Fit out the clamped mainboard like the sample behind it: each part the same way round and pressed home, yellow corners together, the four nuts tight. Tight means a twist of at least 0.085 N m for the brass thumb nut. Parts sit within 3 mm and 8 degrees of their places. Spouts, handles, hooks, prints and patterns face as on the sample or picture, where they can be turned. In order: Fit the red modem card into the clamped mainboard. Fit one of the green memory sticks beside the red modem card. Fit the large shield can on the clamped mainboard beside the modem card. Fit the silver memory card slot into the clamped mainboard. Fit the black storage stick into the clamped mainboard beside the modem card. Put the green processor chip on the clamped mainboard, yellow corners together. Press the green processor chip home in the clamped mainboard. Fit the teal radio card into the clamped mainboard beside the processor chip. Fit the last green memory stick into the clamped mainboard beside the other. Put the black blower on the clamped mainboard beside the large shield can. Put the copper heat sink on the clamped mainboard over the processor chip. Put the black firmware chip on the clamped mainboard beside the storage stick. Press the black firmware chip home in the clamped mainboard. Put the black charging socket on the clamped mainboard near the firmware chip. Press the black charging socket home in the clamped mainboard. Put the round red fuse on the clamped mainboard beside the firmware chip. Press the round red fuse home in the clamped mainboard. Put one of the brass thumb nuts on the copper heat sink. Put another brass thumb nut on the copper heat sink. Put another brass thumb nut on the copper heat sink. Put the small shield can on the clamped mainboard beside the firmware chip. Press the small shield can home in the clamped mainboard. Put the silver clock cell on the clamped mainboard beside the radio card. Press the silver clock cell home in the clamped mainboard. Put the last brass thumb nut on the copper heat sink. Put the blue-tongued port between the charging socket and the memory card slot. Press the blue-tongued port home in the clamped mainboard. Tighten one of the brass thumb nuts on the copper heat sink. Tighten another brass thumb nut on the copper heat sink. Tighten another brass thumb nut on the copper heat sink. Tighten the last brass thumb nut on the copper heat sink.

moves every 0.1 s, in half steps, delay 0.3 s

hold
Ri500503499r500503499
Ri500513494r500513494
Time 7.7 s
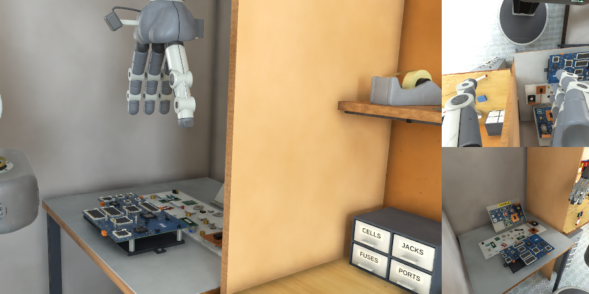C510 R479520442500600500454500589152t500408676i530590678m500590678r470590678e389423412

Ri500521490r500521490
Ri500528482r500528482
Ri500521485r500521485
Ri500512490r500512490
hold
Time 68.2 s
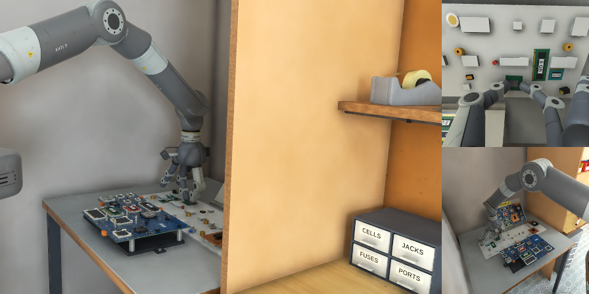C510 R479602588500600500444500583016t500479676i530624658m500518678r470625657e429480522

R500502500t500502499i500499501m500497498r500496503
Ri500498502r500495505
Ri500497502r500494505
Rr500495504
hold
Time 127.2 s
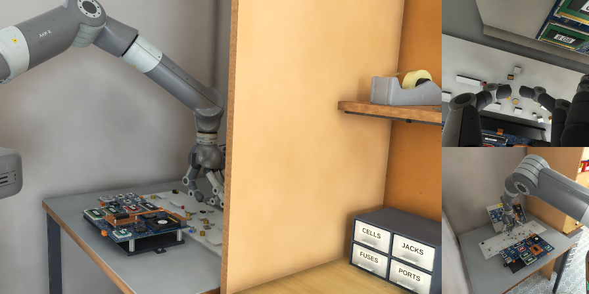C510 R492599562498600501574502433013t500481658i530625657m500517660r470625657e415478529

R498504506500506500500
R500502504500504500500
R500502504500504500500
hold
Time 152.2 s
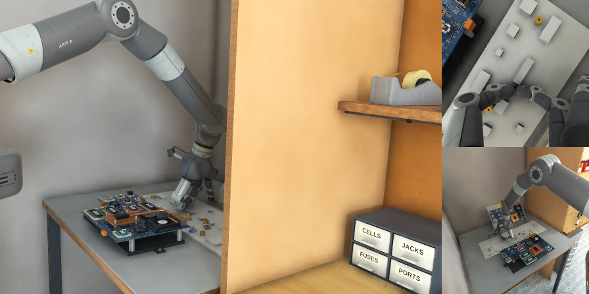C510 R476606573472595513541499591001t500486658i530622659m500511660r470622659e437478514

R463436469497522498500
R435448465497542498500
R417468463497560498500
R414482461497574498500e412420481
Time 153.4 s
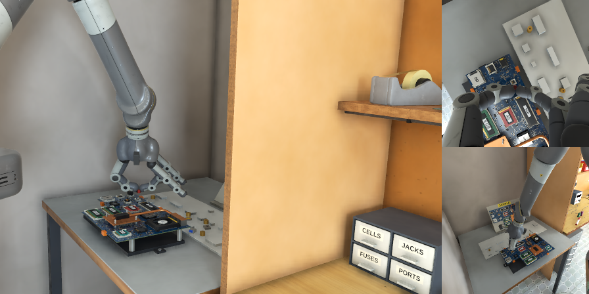C510 R446590556497595531599499510001t500486658i530622660m500511660r470622660e407441501

R501510503500498500500
R500518504
R500520507
R498518506
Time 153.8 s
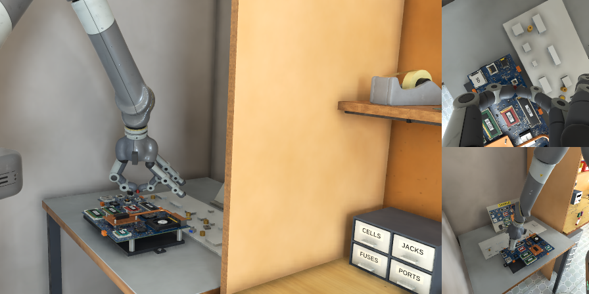C510 R445590556497595531599500510001t500486658i530622660m500511660r470622660e406441501

R500514504
R501508503
hold
Ri500499501r500499501
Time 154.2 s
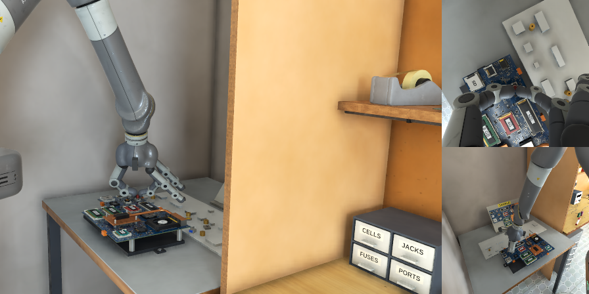C510 R445595558497595531599500511001t500486658i530622660m500511660r470622660e409444503

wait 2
Rm500500499
Rt500500499i500501499m500499500r500501499
R500502500t500498500m500502500
hold
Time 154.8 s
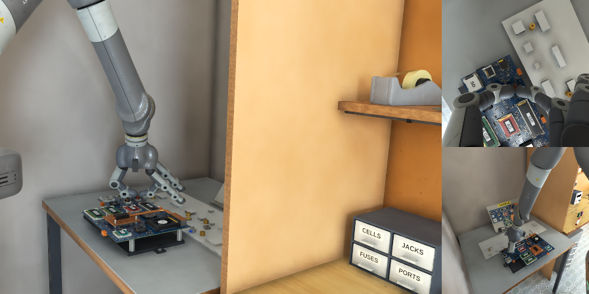C510 R445595558497595531599500511001t500486658i530621660m500511660r470621660e410444503

R500500500i500501499r500501499
R500498500i500502498m500502500r500502498
R500496500i500504497r500504497
R501492498i500505496r500505496
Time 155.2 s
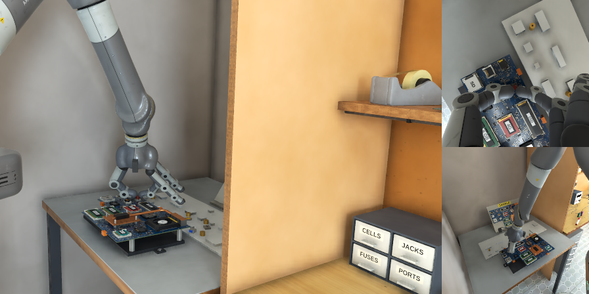C510 R445596558497595531599500511003t500485658i530620661m500512660r470620661e410445503

R498490499493500500500
R499490502481500497500e453504529
R500490504476500496500i500502498e450508532
Rr500502498e470506521
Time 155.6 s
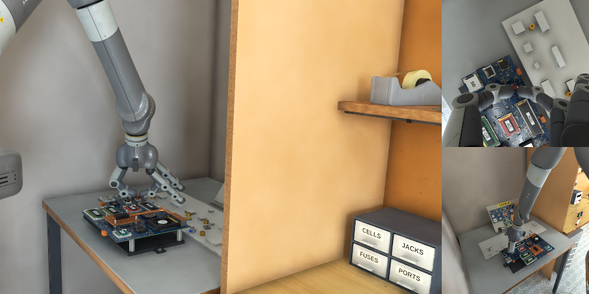C510 R445595558497595531599500511006t500485658i530622660m500513660r470622660e409444503

hold
hold
Rr500503497
R499500502494498498500t500505500i500502498m500495500r500502498
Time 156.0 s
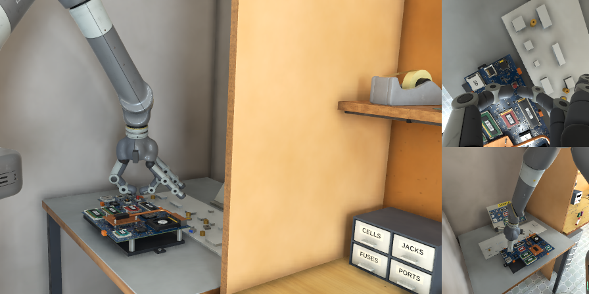C510 R445593558498598519599500511006t500484658i530623659m500513660r470623659e401445508

R500498504479498499500
R498498506473500497500
R498500506476500496500t500501500m500499500r500503497
R501500503485500497500t500500499i500501499m500498499r500502498
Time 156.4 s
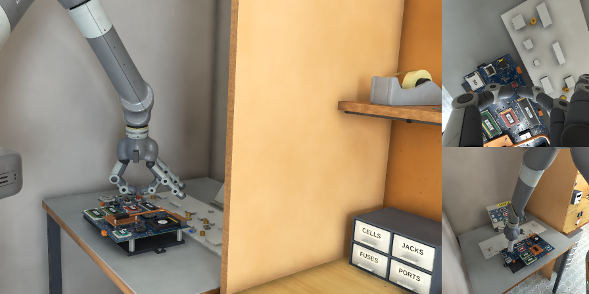C510 R445593558498599517599500511005t500485658i530623659m500513660r470622659e400446509

R502502501i500500499r500501499
R500506500497500501500i500500499r500501499
R500508500i500501499r500501499
R500510500r500501499
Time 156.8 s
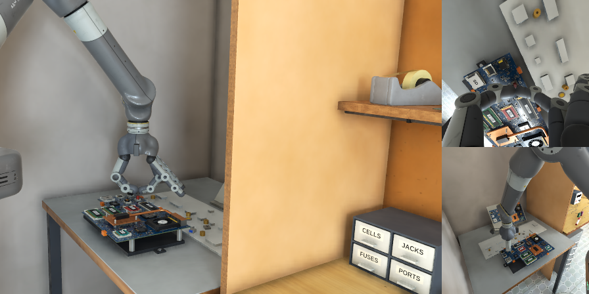C510 R445593559500600501599500511000t500488658i530622660m500510660r470621660e391451517

R500510500t500501500i500503497
R500512500
R500516500
R501520498
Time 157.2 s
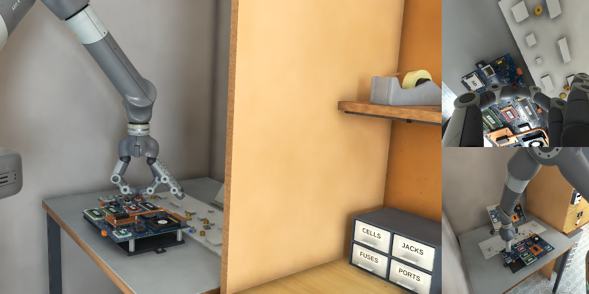C510 R445595558500600500599500511000t500488657i530618663m500509660r470619662e392452519

R500524500
R500526500
hold
hold
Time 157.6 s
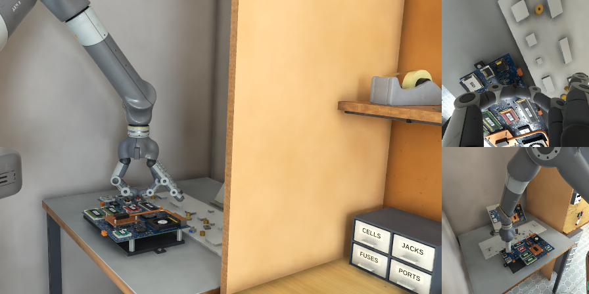C510 R445595559500600500599500511000t500489656i530615665m500508658r470618663e392453519

R500510500i500503498m500500503r500504497
R500498500t500498503i500507495m500502503r500505496
R500492500t500495503i500508494m500506503
R501490498t500493502i500508493m500508502r500504496
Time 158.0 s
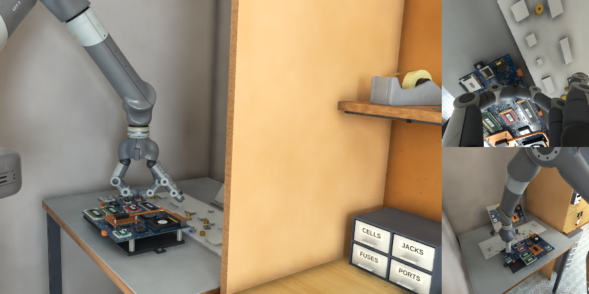C510 R445596559500600500599500511000t500489654i530615665m500508657r470618663e392453519

R508484498501502498500t500493501m500507501
R517482499500508500500r500503497
R542488498500516500500i500503497r500505496
R569498497500526500500t500499500
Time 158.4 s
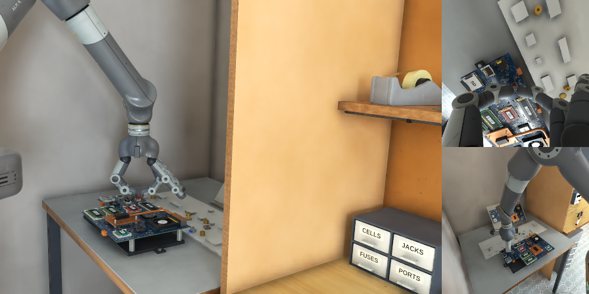C510 R445594558500600500599500511006t500484658i530622659m500514660r470622660e392452518

R590508494500538500500r500504496
R601514494500544500500r500501499
R601520494500544500500
R593524496500540500500
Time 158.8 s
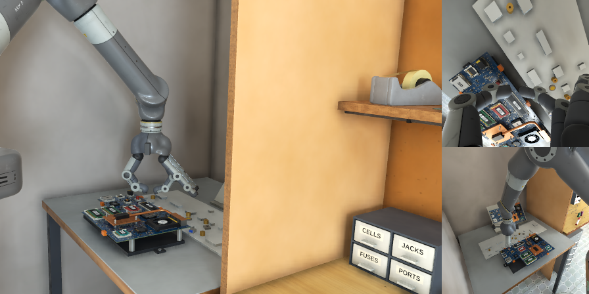C510 R457592558500600500600500495013t500481658i530622659m500517660r470625657e395454519

R569524497501528498500
R543522497501516498500
R520512499501508498500
hold
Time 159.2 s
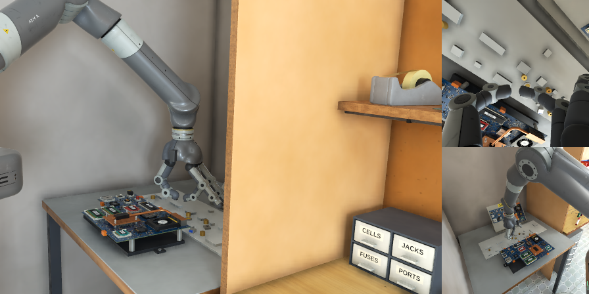C510 R478597557499600499593500464013t500481658i530622659m500517660r470625657e407465525

hold
hold
R498512499
R500524500
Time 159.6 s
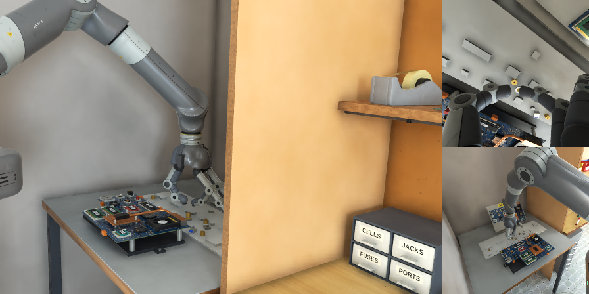C510 R482599557500600500591500459013t500481658i530622659m500517660r470625657e410469526

R500528500
R500524500
R500516500
R500510500
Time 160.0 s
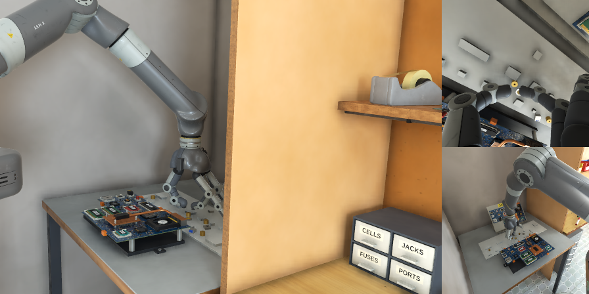C510 R482602557500600500591500459013t500481658i530622659m500517660r470625657e411470526

hold
hold
R500500500
hold
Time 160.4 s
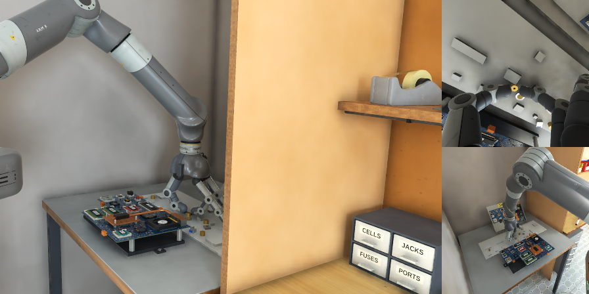C510 R482606557500600500591500459013t500481658i530622659m500517660r470625657e412472527

Rt500504500i500502498m500495500
Rt500505500
Rt500505500m500495500
Rt500504500i500503497m500495500
Rt500500499i500503497m500498498r500499501
Ri500501499m500497498r500496503
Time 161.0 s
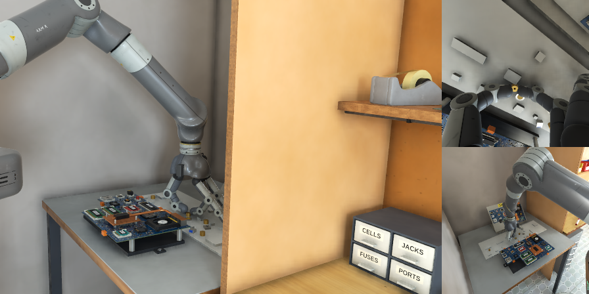C510 R482606557500600500591500460007t500484658i530621660m500513660r470625657e412473527

Ri500500499r500495504
Ri500499500m500498499r500495504
Rr500495504
hold
